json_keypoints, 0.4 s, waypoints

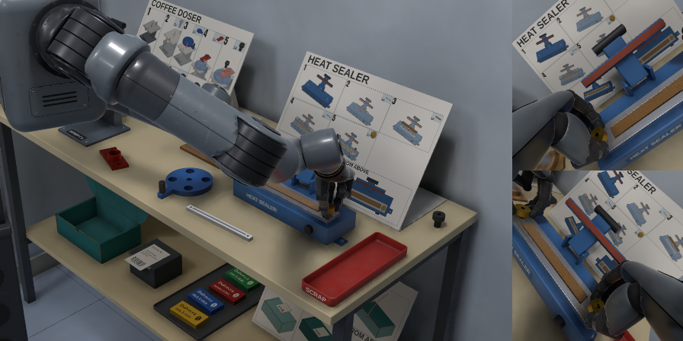R 592 -116 73, 0 -1 -100, 77 64 -1, 16, tips 18 30 123, 25 63 124, 6 61 123, -13 42 57. L 506 99 74, 2 -1 -100, -93 -37 -1, 16, tips 17 -31 123, 25 -65 125, 6 -63 123, -14 -43 57. Base. Camera -170 -1378 1001, 37 79 -50, 91 -41 2
{"right": {"points": [592.3, -115.1, 192.9, 578.1, -127.8, 73.1, 605.9, -105.0, 72.8], "thumb": [17.6, 29.9, 123.2], "index": [25.0, 63.2, 123.7], "middle": [5.6, 61.4, 123.4], "ring": [-13.5, 42.1, 57.1]}, "left": {"points": [504.2, 100.7, 194.1, 489.2, 92.5, 73.9, 522.7, 105.7, 74.3], "thumb": [16.9, -31.5, 122.9], "index": [25.2, -65.2, 124.7], "middle": [5.6, -62.8, 123.4], "ring": [-13.6, -43.1, 56.7]}, "base": [0.0, 0.0, 0.000]}

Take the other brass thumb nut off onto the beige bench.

{"right": {"points": [594.3, -117.8, 193.0, 589.5, -128.6, 73.1, 598.8, -109.4, 72.9], "thumb": [17.8, 49.0, 117.2], "index": [24.1, 56.2, 121.8], "middle": [5.6, 54.2, 120.6], "ring": [-13.3, 41.7, 57.4]}, "left": {"points": [504.9, 98.9, 194.9, 499.0, 90.2, 74.9, 513.8, 105.6, 74.9], "thumb": [20.4, -48.1, 117.6], "index": [24.2, -54.1, 121.4], "middle": [5.6, -55.3, 120.4], "ring": [-13.5, -43.2, 56.8]}}
